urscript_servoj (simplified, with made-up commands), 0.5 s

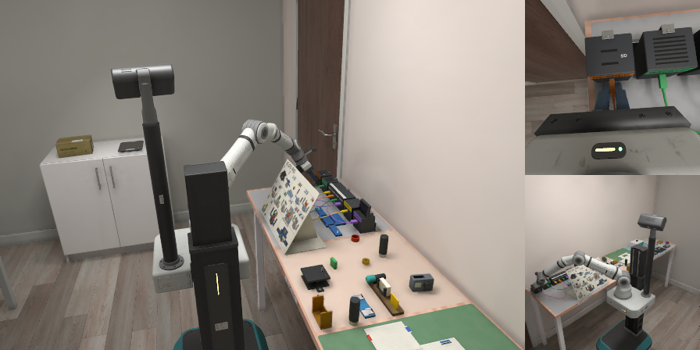R joints 46 57 67 -38 38 70, 534 -612 53, 0 -54 -84, -100 -1 1, 11. Torso joints 453. Base. Camera -1306 59 900, 90 -19 -39, -22 -98 -3
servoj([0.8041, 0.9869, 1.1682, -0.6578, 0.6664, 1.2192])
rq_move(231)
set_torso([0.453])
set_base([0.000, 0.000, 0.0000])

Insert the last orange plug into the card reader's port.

servoj([0.8136, 1.0106, 1.1361, -0.7035, 0.6542, 1.2455])
rq_move(254)
